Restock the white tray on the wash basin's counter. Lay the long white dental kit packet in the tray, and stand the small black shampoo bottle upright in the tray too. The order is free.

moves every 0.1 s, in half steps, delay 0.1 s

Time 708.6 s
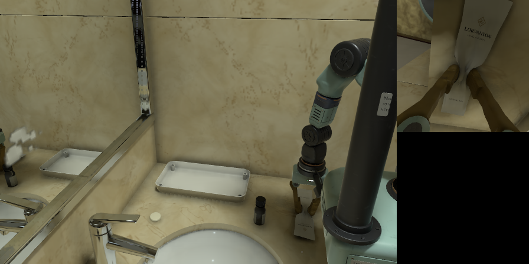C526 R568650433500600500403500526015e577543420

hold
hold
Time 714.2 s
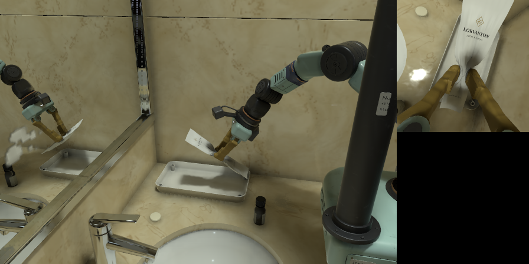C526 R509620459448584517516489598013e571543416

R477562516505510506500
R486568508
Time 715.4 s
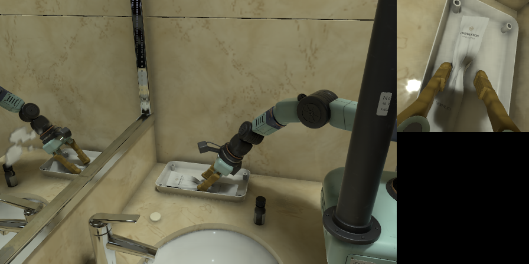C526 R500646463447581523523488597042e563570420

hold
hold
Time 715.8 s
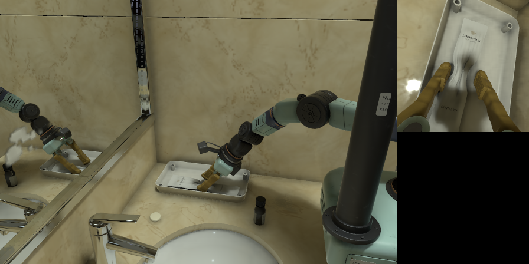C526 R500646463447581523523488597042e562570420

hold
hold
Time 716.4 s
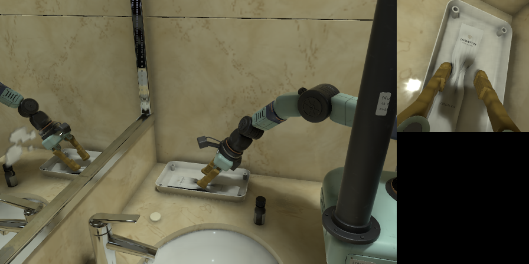C526 R500641463447581523524488596042e563567419

R504432489496528495500
R503454488495540497500
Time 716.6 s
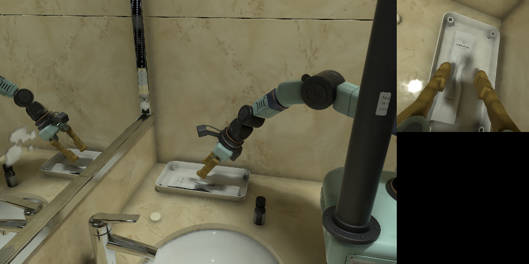C526 R501632462449582527531488594042e563559418

R503468488493546498508
R506480482493550498500
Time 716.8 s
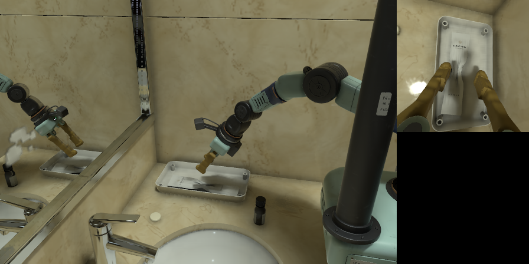C526 R501628460455583533546490588046e562554414

R514492479492556496503
R527498469492560499500
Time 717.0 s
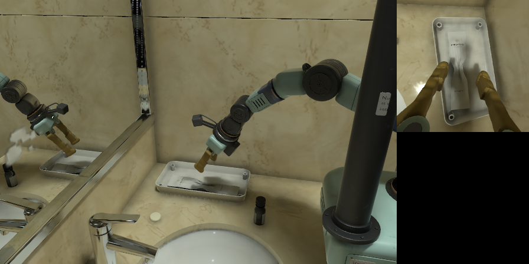C526 R502626458463585538561491579052e561551411

R541500455492566499503
R558500441492570499500
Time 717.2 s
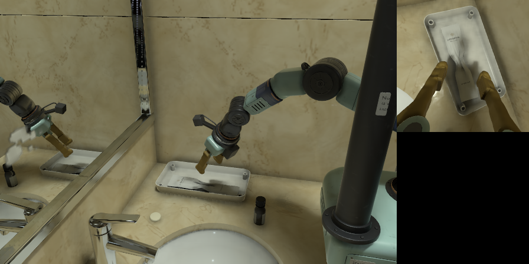C526 R505626455473586543578493563055e559550408

R569500433490570500503
R577502427490568503500
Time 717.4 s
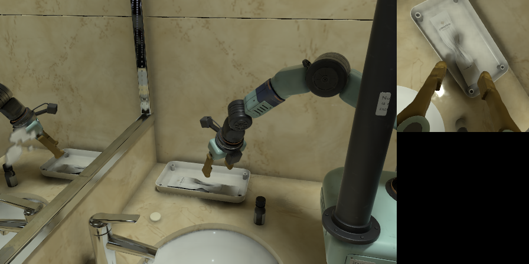C526 R512626448484587546591495541058e559546404

R580502424490564503500
R579502425490560503500
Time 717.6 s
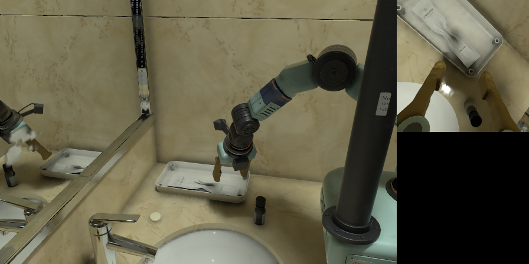C526 R520626440494589546598497518059e560542399

R574502429491554502503
R561504442494544502500
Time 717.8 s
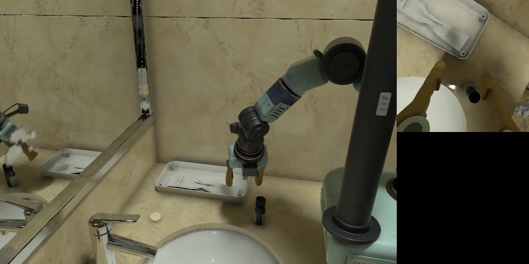C526 R528626432502590544600499497061e562538396

R545504457494532502500
R529502475494520499500
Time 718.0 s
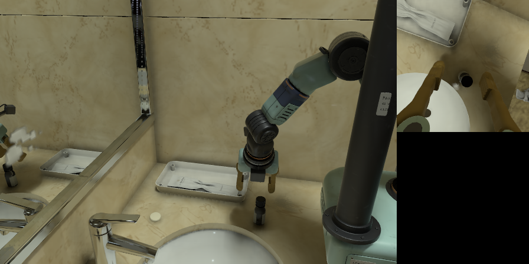C526 R534626427507591542598501483062e563535393

hold
hold
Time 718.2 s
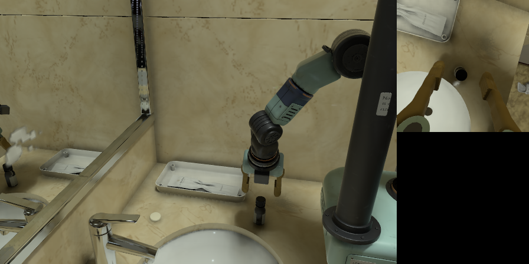C526 R536626425509591540597500477062e564534392

R502506499
R500524497
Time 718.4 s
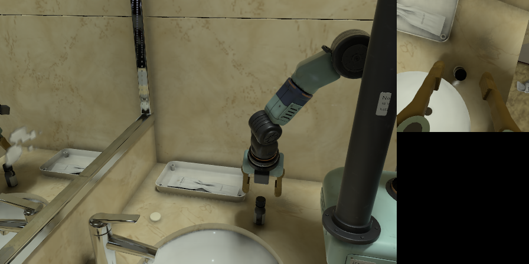C526 R537626425510591540597500477062e564534392

R500546497
R500560500
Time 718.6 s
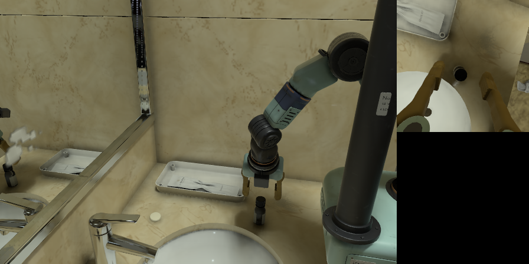C526 R537630425510591540597499477062e563536392

R498562501
R500550500
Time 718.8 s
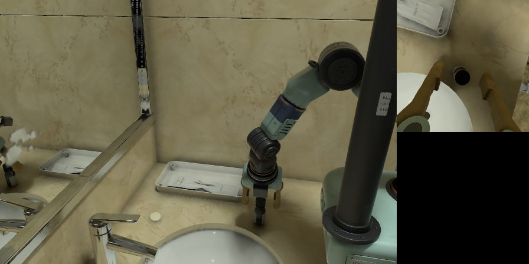C526 R537637425510591540597499477062e559540393

R502532499
R502514499
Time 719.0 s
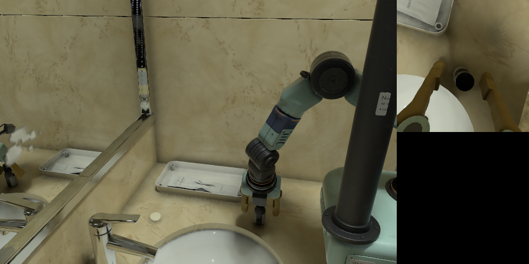C526 R536642425510591540597499477062e557544394

R500504500
R500500500
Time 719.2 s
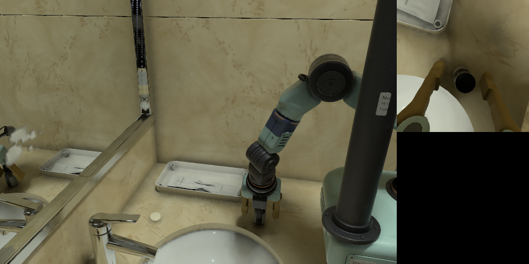C526 R537643425510591539597499477062e556545394

R500500500500500500463
hold
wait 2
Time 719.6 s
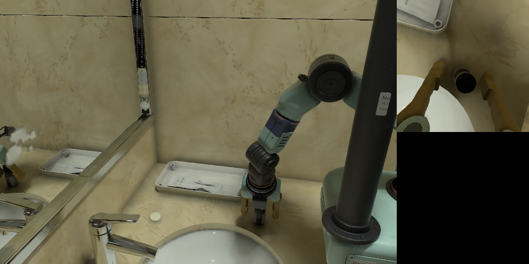C526 R536643425510591539597499477062e556545394

hold
hold
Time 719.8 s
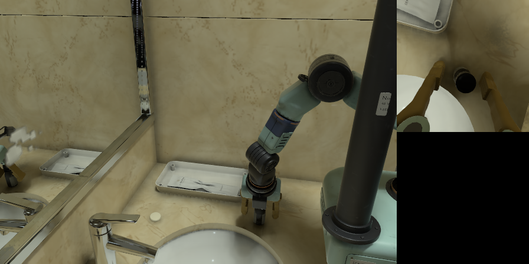C526 R536643425510591539597499477056e556545394

hold
hold
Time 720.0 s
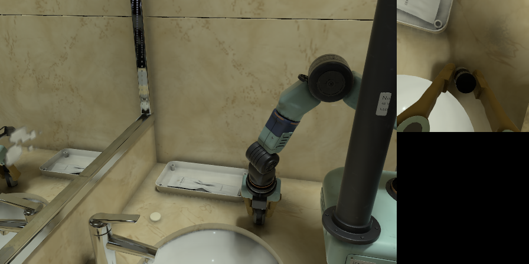C526 R536643425510591539597499477028e556545394

hold
R502500499500500500495
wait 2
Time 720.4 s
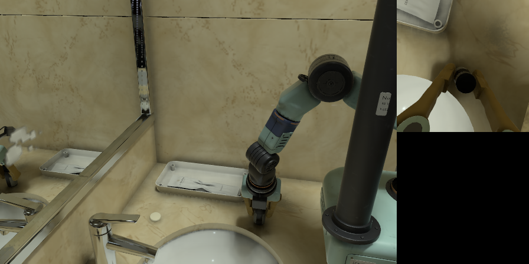C526 R537643424510591539597499477028e556545394

hold
hold
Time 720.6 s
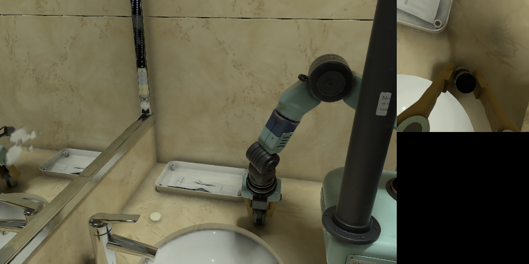C526 R537643424510591539597499477027e556545394

hold
R500484500
R500466503
R497452512501496502500
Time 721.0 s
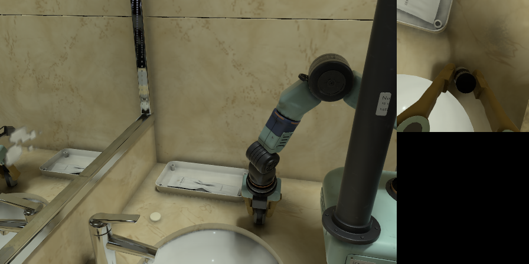C526 R536642424510591539597499477027e557544394

R494446522501494502500
R494460528500492500500
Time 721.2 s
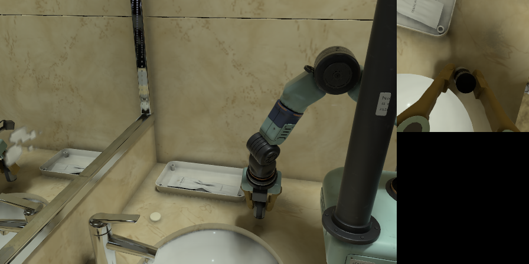C526 R536637426509591540598500478027e559541394

R494480528500492500500
R495494517
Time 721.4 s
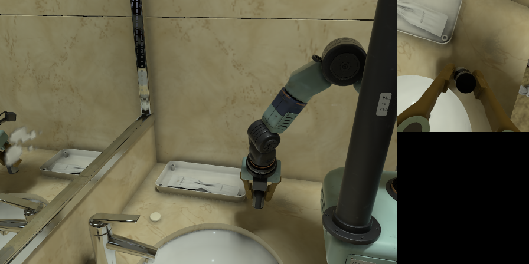C526 R535632428508592540598500481027e561538395

R497498505
hold
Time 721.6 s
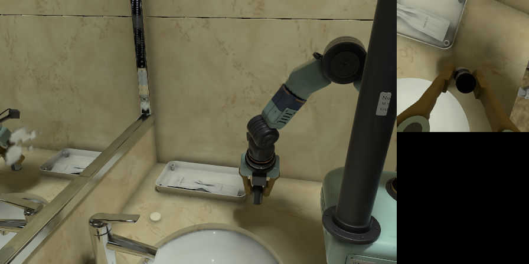C526 R535631431507592540598500483027e562538396

hold
R498500517500494500500
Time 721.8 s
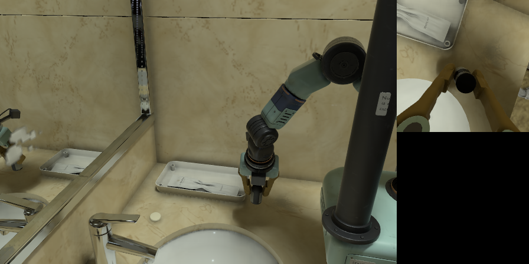C526 R535631431507591540598500483027e562538396

R491500537500488500500
R484498561500482500500
